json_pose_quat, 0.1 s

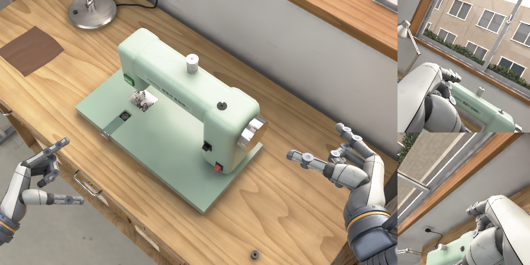R 421 -236 521, 80 57 -18, 51 -81 -30, 72, tips 15 -12 123, 15 106 124, 6 44 74, -10 41 66, -21 39 60. L 489 191 343, 29 -94 -19, -89 -19 -41, 72, tips 15 12 123, 15 -106 124, 6 -44 75, -10 -40 66, -21 -39 60. Camera 122 -25 1101, 49 -4 -87, -8 -100 0
{"right": {"position": [0.421, -0.236, 0.521], "rotation": [0.288, -0.760, -0.118, -0.570], "gripper": 0.072, "thumb": [0.015, -0.012, 0.123], "index": [0.015, 0.106, 0.124], "middle": [0.006, 0.044, 0.074], "ring": [-0.010, 0.041, 0.066], "little": [-0.021, 0.039, 0.060]}, "left": {"position": [0.489, 0.191, 0.343], "rotation": [0.258, 0.509, -0.582, 0.580], "gripper": 0.072, "thumb": [0.015, 0.012, 0.123], "index": [0.015, -0.106, 0.124], "middle": [0.006, -0.044, 0.075], "ring": [-0.010, -0.040, 0.066], "little": [-0.021, -0.039, 0.060]}}

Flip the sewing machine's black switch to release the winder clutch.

{"right": {"position": [0.421, -0.236, 0.520], "index": [0.016, 0.106, 0.124], "middle": [0.006, 0.043, 0.074]}, "left": {"position": [0.490, 0.187, 0.339], "rotation": [0.256, 0.515, -0.580, 0.577], "gripper": 0.069, "thumb": [0.015, 0.007, 0.124], "index": [0.015, -0.101, 0.125], "ring": [-0.010, -0.041, 0.067]}}
